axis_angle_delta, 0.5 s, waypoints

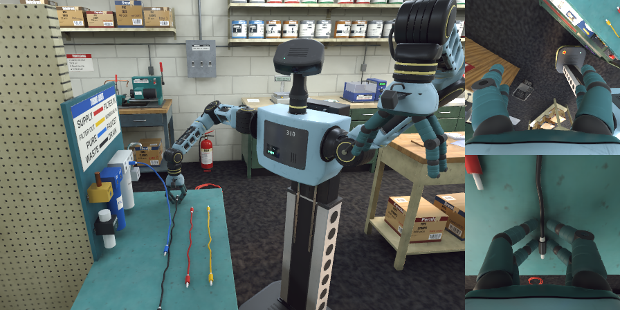R 291 -490 15, 2 3 -100, 82 -57 0, 12, tips 19 -14 131, 19 14 131, -19 14 131, -19 -15 131. L 349 450 529, 0 0 -100, 0 -100 0, 112, tips 19 66 131, 19 -66 131, -19 -66 131, -19 66 131. Base. Camera 896 636 724, -61 -71 -36, -76 65 0

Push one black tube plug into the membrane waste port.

right position: 0.0 0.0 -0.1; rotation: 0.98 -0.15 -0.12 0.3; gripper: 0.0; thumb: 0.0 1.0 0.0; index: 0.0 -0.9 0.0; middle: 0.0 0.1 0.0; ring: 0.0 -0.1 0.0
left position: 0.0 0.0 0.0
base: 0.0 0.0 0.0
